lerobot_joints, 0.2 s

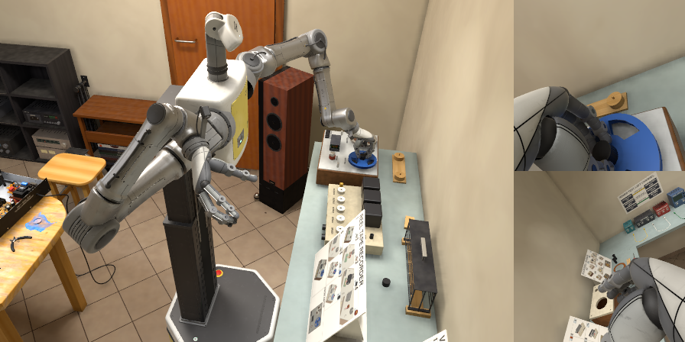R joints -45 67 109 143 -106 105 -49, 258 -530 670, 92 -9 -39, -16 -97 -16, 104, tips 9 -10 133, 25 112 135, 7 113 135, -11 113 131. L joints 67 74 -122 107 9 -45 129, 571 440 143, 0 1 -100, -91 -40 0, 17, tips 16 -33 133, 27 -67 135, 6 -66 135, -11 -46 61. Torso joints 908. Base. Camera 444 -1246 1305, -17 78 -61, 98 20 -1
{"right_j1.pos": -45.4, "right_j2.pos": 66.5, "right_j3.pos": 108.9, "right_j4.pos": 143.4, "right_j5.pos": -105.6, "right_j6.pos": 104.5, "right_j7.pos": -49.1, "right_grip.pos": 100, "right_thumb_x.pos": 8.8, "right_thumb_y.pos": -10.0, "right_thumb_z.pos": 133.1, "right_index_x.pos": 24.9, "right_index_y.pos": 112.2, "right_index_z.pos": 134.9, "right_middle_x.pos": 6.5, "right_middle_y.pos": 112.7, "right_middle_z.pos": 135.3, "right_ring_x.pos": -11.4, "right_ring_y.pos": 113.1, "right_ring_z.pos": 131.3, "left_j1.pos": 67.4, "left_j2.pos": 74.4, "left_j3.pos": -121.5, "left_j4.pos": 107.4, "left_j5.pos": 9.3, "left_j6.pos": -44.9, "left_j7.pos": 128.7, "left_grip.pos": 16, "left_thumb_x.pos": 15.8, "left_thumb_y.pos": -33.5, "left_thumb_z.pos": 133.4, "left_index_x.pos": 27.3, "left_index_y.pos": -66.9, "left_index_z.pos": 134.9, "left_middle_x.pos": 6.4, "left_middle_y.pos": -65.8, "left_middle_z.pos": 134.6, "left_ring_x.pos": -11.2, "left_ring_y.pos": -45.5, "left_ring_z.pos": 60.7, "t1.pos": 907.5, "forward.pos": 0.0, "left.pos": 0.0, "turn_left.pos": 0.0}

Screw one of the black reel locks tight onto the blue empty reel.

{"right_j1.pos": -45.4, "right_j2.pos": 66.5, "right_j3.pos": 108.8, "right_j4.pos": 143.3, "right_j5.pos": -105.7, "right_j6.pos": 104.5, "right_j7.pos": -49.1, "right_grip.pos": 100, "right_thumb_x.pos": 8.8, "right_thumb_y.pos": -9.9, "right_thumb_z.pos": 133.1, "right_index_x.pos": 24.9, "right_index_y.pos": 112.2, "right_index_z.pos": 134.9, "right_middle_x.pos": 6.5, "right_middle_y.pos": 112.7, "right_middle_z.pos": 135.4, "right_ring_x.pos": -11.4, "right_ring_y.pos": 113.0, "right_ring_z.pos": 131.4, "left_j1.pos": 67.4, "left_j2.pos": 74.4, "left_j3.pos": -121.4, "left_j4.pos": 107.2, "left_j5.pos": 9.1, "left_j6.pos": -44.0, "left_j7.pos": 128.6, "left_grip.pos": 3, "left_thumb_x.pos": 15.8, "left_thumb_y.pos": -33.5, "left_thumb_z.pos": 132.4, "left_index_x.pos": 28.3, "left_index_y.pos": -66.9, "left_index_z.pos": 134.9, "left_middle_x.pos": 6.4, "left_middle_y.pos": -66.8, "left_middle_z.pos": 134.6, "left_ring_x.pos": -11.2, "left_ring_y.pos": -44.5, "left_ring_z.pos": 61.7, "t1.pos": 907.5, "forward.pos": 0.1, "left.pos": -0.1, "turn_left.pos": 0.0}
